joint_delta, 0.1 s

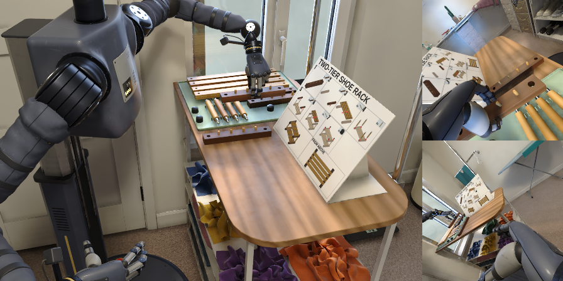R joints -46 21 51 106 119 -99 -9, 164 -347 106, -20 95 -24, 98 17 -14, 96, tips 15 -12 123, 21 106 124, 4 106 125, -13 107 122, -28 104 102. L joints 53 85 -67 93 122 -62 -75, 436 426 112, 0 1 -100, -35 94 1, 30, tips 15 -25 124, 23 -69 126, 6 -69 125, -10 -42 56, -22 -42 51. Torso joints 767. Base. Camera 457 -968 806, -10 83 -55, 99 12 -1

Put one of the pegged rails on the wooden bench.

R500500500500500501501500 L489516500608464556586485t501488497i499507499m500504499r500500500l500500500 B500500500
